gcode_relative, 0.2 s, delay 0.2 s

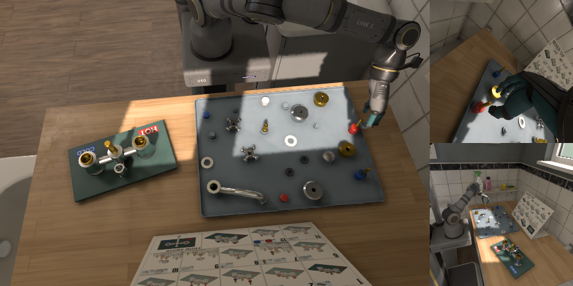R 401 404 935, 0 -1 -100, 96 -28 0, 31, tips 13 18 104, 20 61 105, 5 61 105. Base. Camera 747 -16 1600, -42 0 -91, 7 100 -3

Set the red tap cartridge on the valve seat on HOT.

G91 G1 X0.0 Y0.0 Z0.0 A0.0 B0.0 C0.0 S31.0
